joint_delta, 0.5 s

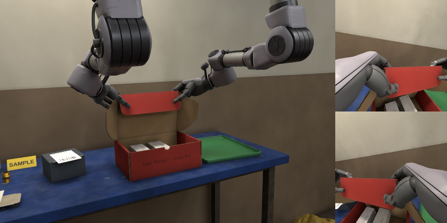R joints -17 4 107 59 -47 -8, 398 -118 243, 10 77 -63, 99 0 15, 25, tips 17 27 123, 22 67 125, 5 68 125, -13 73 121, -32 65 109. L joints -17 -3 108 53 -48 -10, 398 83 243, 10 -77 -63, -99 0 -16, 28, tips 16 -26 123, 22 -68 125, 5 -69 125, -13 -74 122, -32 -66 110. Torso joints 734. Base. Camera -540 352 367, 89 -42 -16, -43 -90 -3

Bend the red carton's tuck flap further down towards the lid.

R512500482506504490505t498495501i500501500m500501500r500501500l500500500 L513501483503504496501t499501500i500501500m500501500r500500499l500502500
